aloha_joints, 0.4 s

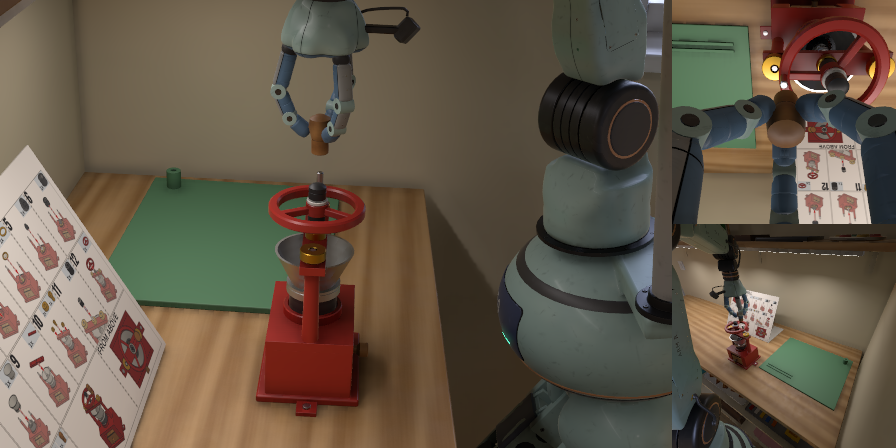R joints -33 0 101 -5 73 -26, 338 206 300, 0 -1 -100, 50 87 -1, 19, tips 0 -15 146, 15 9 146, -17 10 146. Torso joints 269. Base. Camera 312 1267 692, 0 -90 -44, -100 -3 4
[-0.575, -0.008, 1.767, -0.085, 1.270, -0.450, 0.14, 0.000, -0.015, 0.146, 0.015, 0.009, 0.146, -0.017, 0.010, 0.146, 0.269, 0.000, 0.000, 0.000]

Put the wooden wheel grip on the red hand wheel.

[-0.567, -0.010, 1.842, -0.086, 1.183, -0.452, 0.03, 0.000, -0.001, 0.139, -0.003, -0.002, 0.135, 0.001, 0.000, 0.135, 0.269, 0.000, 0.000, 0.000]
